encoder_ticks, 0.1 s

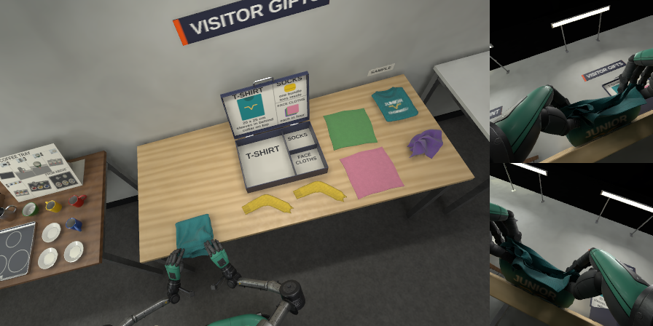R joints 65 49 -96 107 -83 -68 137, 566 -73 853, 91 38 -16, 17 2 99, 4, tips 17 34 125, 25 53 126, 8 53 128, -12 48 122, -28 49 109. L joints 66 49 -97 108 -83 -68 137, 561 63 855, 90 -40 -16, -17 2 -99, 4, tips 15 -33 126, 21 -53 126, 3 -52 126, -13 -48 122, -28 -49 109. Torso joints 159. Base. Camera 184 -420 2270, 48 4 -87, -21 -97 -16
2790,2609,954,3265,1100,1269,3611,4,17,34,125,25,53,126,8,53,128,-12,48,122,-28,49,109,2797,2602,945,3274,1102,1270,3612,4,15,-33,126,21,-53,126,3,-52,126,-13,-48,122,-28,-49,109,159,0,0,2048

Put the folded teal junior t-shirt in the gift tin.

2809,2637,976,3313,1167,1317,3589,0,19,69,109,19,35,118,5,39,120,-12,47,122,-28,49,109,2822,2631,962,3322,1173,1316,3588,0,19,-72,109,19,-33,118,5,-41,121,-13,-47,122,-28,-49,109,159,0,0,2048
